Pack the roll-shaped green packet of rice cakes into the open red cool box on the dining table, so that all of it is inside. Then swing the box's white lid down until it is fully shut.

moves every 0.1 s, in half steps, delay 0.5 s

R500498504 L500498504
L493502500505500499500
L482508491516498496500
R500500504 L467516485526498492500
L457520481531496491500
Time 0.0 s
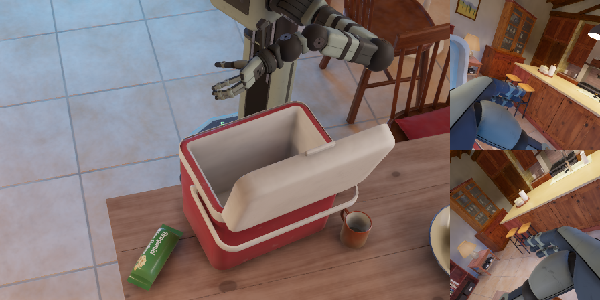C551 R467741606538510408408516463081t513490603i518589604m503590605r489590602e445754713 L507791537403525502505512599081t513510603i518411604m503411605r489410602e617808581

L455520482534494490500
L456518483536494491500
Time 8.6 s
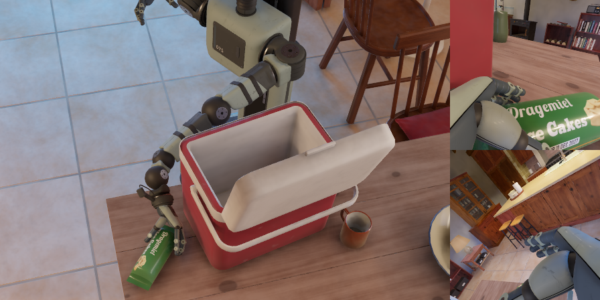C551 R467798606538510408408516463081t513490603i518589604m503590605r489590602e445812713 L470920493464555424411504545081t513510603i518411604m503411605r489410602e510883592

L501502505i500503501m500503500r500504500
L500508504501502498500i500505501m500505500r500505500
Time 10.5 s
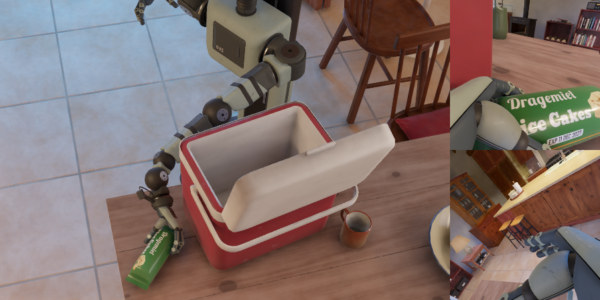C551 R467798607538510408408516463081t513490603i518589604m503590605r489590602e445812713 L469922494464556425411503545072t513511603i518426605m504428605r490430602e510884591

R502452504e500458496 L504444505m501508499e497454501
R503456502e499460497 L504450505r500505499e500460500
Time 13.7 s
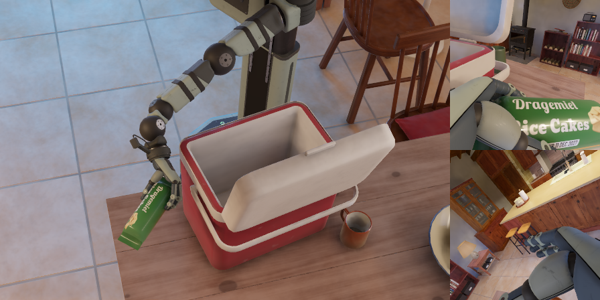C551 R467739606538510408408516463081t513490603i518589604m503590605r489590602e445753713 L469864493464556426411503545058t513503605i517434605m503433605r490435602e511826591

L534408462505528503500
L546406481508524510500e532364489
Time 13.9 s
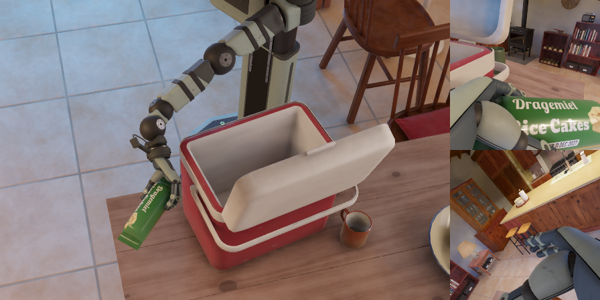C551 R467739606538510408408516463081t513490603i518589604m503590605r489590602e445753713 L469863493464557426412504547058t513503605i517434605m503433605r490435602e511826591

L558406500509518512500e541368501
L570414516510512511500
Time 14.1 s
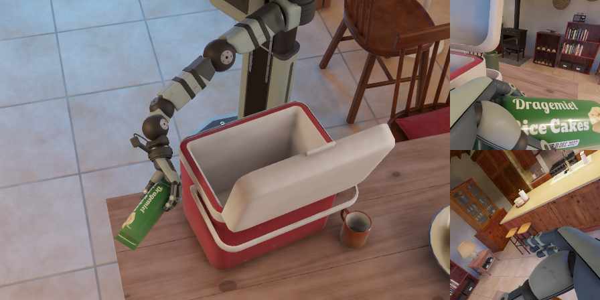C551 R467739606538510408408516463081t513490603i518589604m503590605r489590602e445753713 L469858489460558429415506553058t513503605i517434605m503433605r490435602e511822590

L575424527511508509500
L582436531511508509500
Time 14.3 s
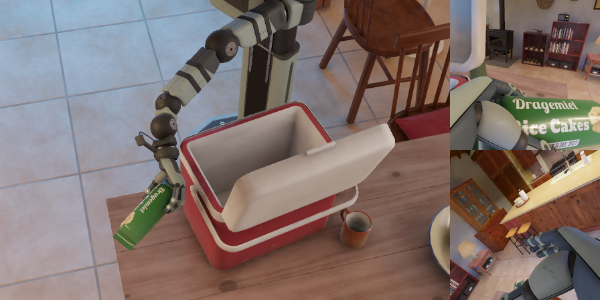C551 R467739606538510408408516463081t513490603i518589604m503590605r489590602e445753713 L471850483453559435422506562058t513503605i517434605m503433605r490435602e512811587

L587446534510508506500
L592454537509506505500
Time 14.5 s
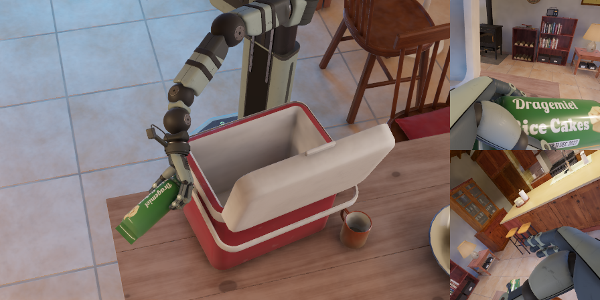C551 R467740606538510408408516463081t513490603i518589604m503590605r489590602e445753713 L476840481446559441427502569058t513503605i517434605m503432605r490435602e515795586

L593462540507506504500t501487502i500508499m500505500
L593470544506506501500
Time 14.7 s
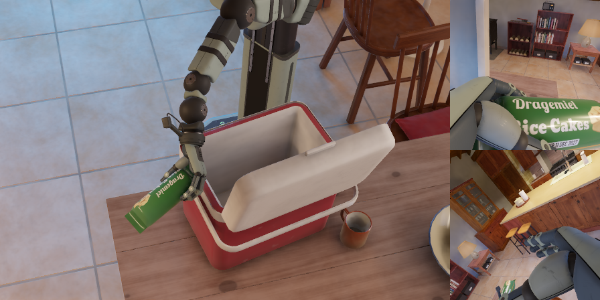C551 R467739606538510408408516463081t513490603i518589604m503590605r489590602e445753713 L484831483441560445430496571058t513503605i517434605m503432605r490435602e521781588

L592478548506504501500
L590488552506504501500e555462529
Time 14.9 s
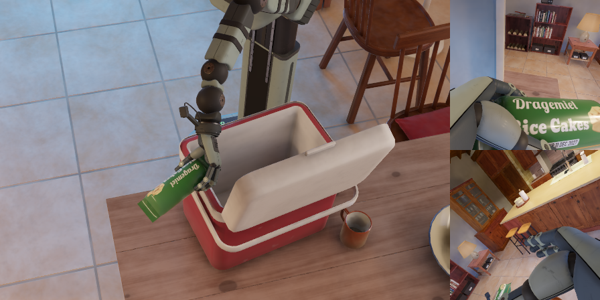C551 R467739606538510408408516463081t513490603i518589604m503590605r489590602e445753713 L493825486438560450432492573058t513503605i517434605m503432605r490435602e528770590

L586500554508504502500
L582512558509502501500
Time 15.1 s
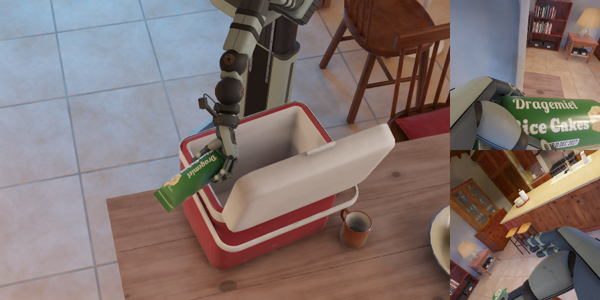C551 R467739606538510408408516463081t513490603i518589604m503590605r489590602e445753713 L506820491436561453434488574058t513503605i517433605m503432605r490435602e540758594

L572532562510502499500
L559550561511504497500
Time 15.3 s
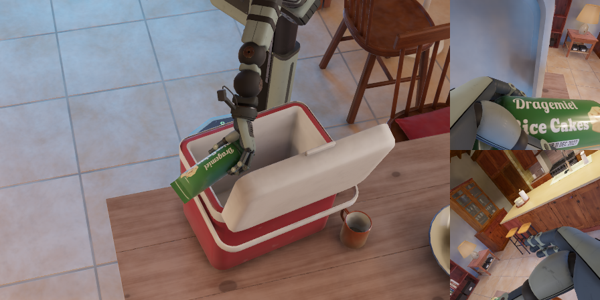C551 R467739606538510408408516463081t513490603i518589604m503590605r489590602e445753713 L514819494436562455435487575058t513503605i517433605m503432606r490434602e544755595

L542568554511506497500
L525580543511506497500
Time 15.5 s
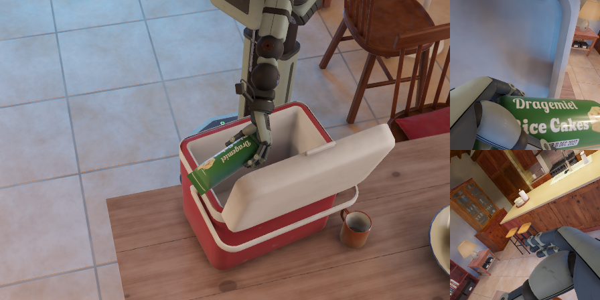C551 R467739606538510408408516463081t513490603i518589604m503590605r489590602e445753713 L524818499435563458436485575058t513503605i517433606m503432606r490434602e550750599

L511580532511506497500
L503568523508506498500
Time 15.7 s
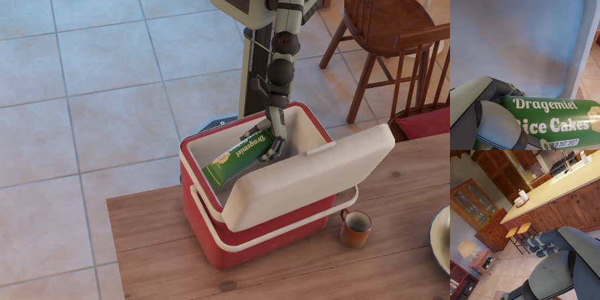C551 R467739606538510408408516463081t513490603i518589604m503590605r489590602e445753713 L535822507435565461437482575058t513503605i517433606m503432606r490434602e559746603

L502536513
L500506507
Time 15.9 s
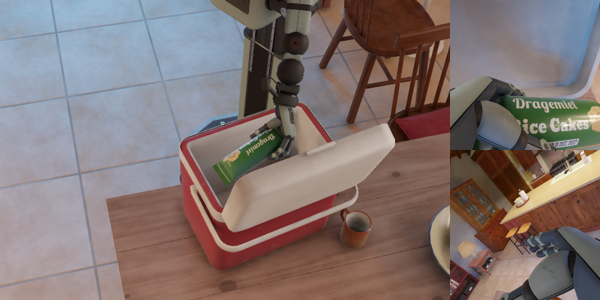C551 R467739606538510408408516463081t513490603i518589604m503590605r489590602e445753713 L539827512435567464437480575058t513503605i517433606m503432606r490434602e561746603

hold
hold
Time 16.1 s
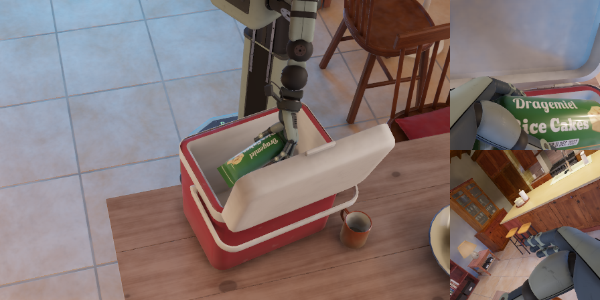C551 R467739606538510408408516463081t513490603i518589604m503590605r489590602e445753713 L542839516435570470439477576058t513503605i517433606m503432606r490434602e563748598

hold
hold
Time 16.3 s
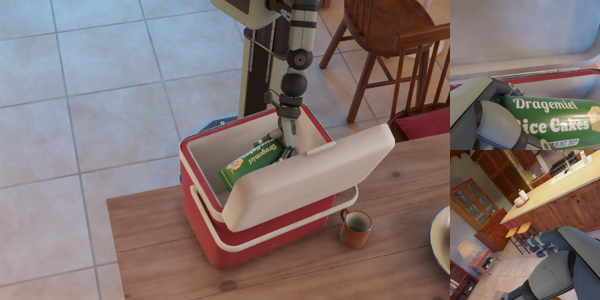C551 R467739606538510408408516463081t513490603i518589604m503590605r489590602e445753713 L542844517435571472440476576058t513503605i517433606m503432606r490434602e563750596

L500494504
hold
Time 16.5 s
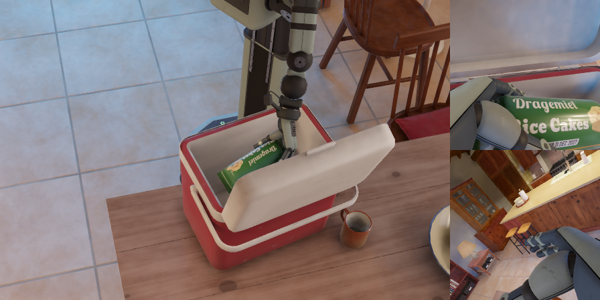C551 R467739606538510408408516463081t513490603i518589604m503590605r489590602e445753713 L542845517435571472440476576058t513503605i517433606m503432606r490434602e563750595

hold
L501498505500500500500
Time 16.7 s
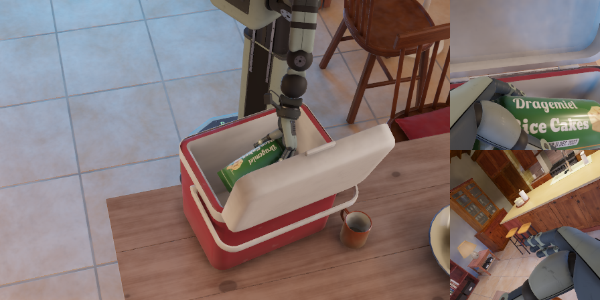C551 R467739606538510408408516463081t513490603i518589604m503590605r489590602e445753713 L542844518435571472440476576058t513503605i517433606m503432606r490434602e563750595

L505520508502500501500t500487501r499502500
L505546510503500499500
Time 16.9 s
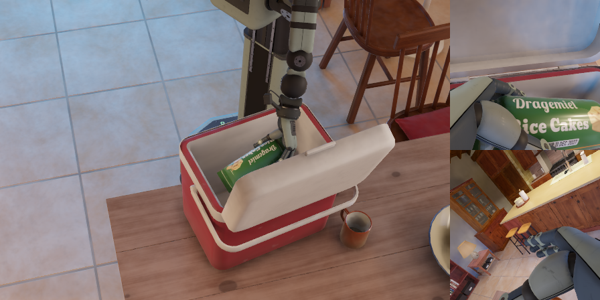C551 R467739606538510408408516463081t513490603i518589604m503590605r489590602e445753713 L542844517435571472440476576058t513503605i517433606m503432606r490434602e563750595

L504570509505500499500
L501586505507502497500
